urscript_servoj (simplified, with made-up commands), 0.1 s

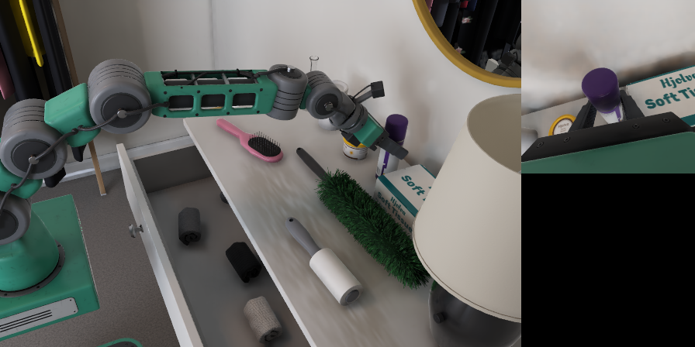R joints 7 38 17 50 -3 26 -1, 868 -88 281, 76 -5 -65, -7 -100 0, 47. Torso joints 507. Camera 213 -820 967, 32 70 -64, 92 -40 1
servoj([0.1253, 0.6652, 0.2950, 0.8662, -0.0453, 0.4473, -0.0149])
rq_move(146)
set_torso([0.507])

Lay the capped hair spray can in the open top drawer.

servoj([0.1260, 0.6549, 0.2534, 0.8352, -0.0481, 0.5295, -0.0107])
rq_move(169)
